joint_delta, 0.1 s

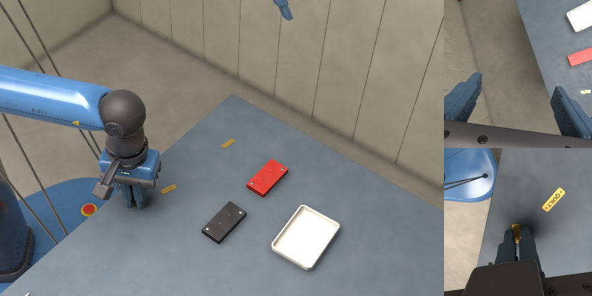R joints 14 -19 105 0 -86 -91, 302 -271 12, 0 0 -100, 97 -24 0, 9. L joints -27 30 93 2 -93 134, 620 -72 302, 43 -27 -86, -88 -32 -34, 94. Torso joints 845. Camera 425 -960 931, 3 66 -75, 100 -4 0

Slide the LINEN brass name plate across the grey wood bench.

R495459526495513495498 L500500501500499500500
